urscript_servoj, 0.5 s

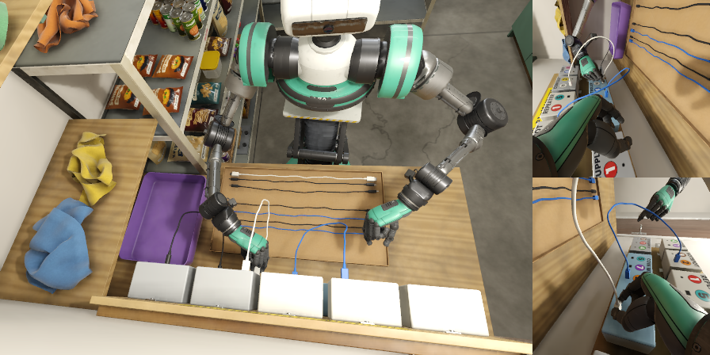R joints 44 27 -24 89 70 -60 -93, 636 -109 208, 78 14 -61, -13 99 6, 2, tips 19 35 124, 16 60 126, 7 45 63, -10 43 56, -22 42 51. L joints 21 62 -14 124 71 -53 -61, 501 212 216, 71 8 -70, -11 99 0, 16, tips 15 -25 124, 15 -68 125, 7 -43 74, -10 -40 66, -21 -39 60. Torso joints 296. Base. Camera 699 50 1034, -38 -21 -90, -20 97 -14
servoj([0.7665, 0.4691, -0.4182, 1.5556, 1.2268, -1.0396, -1.6192]) # right
rq_move(249) # right
set_thumb([0.019, 0.035, 0.124]) # right
set_index([0.016, 0.060, 0.126]) # right
set_middle([0.007, 0.045, 0.063]) # right
set_ring([-0.010, 0.043, 0.056]) # right
set_little([-0.022, 0.042, 0.051]) # right
servoj([0.3674, 1.0744, -0.2444, 2.1653, 1.2424, -0.9178, -1.0703]) # left
rq_move(214) # left
set_thumb([0.015, -0.025, 0.124]) # left
set_index([0.015, -0.068, 0.125]) # left
set_middle([0.007, -0.043, 0.074]) # left
set_ring([-0.010, -0.040, 0.066]) # left
set_little([-0.021, -0.039, 0.060]) # left
set_torso([0.296])
set_base([0.000, 0.000, 0.0000])

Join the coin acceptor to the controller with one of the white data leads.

servoj([0.7789, 0.4623, -0.4170, 1.5200, 1.2323, -1.0302, -1.6471]) # right
rq_move(255) # right
set_thumb([0.019, 0.068, 0.108]) # right
set_index([0.023, 0.025, 0.107]) # right
set_ring([-0.010, 0.042, 0.056]) # right
set_little([-0.021, 0.042, 0.051]) # right
servoj([0.3802, 1.0653, -0.2554, 2.1551, 1.2397, -0.9234, -1.0737]) # left
set_middle([0.006, -0.043, 0.074]) # left
set_little([-0.021, -0.040, 0.059]) # left
set_base([0.000, 0.000, 0.0001])
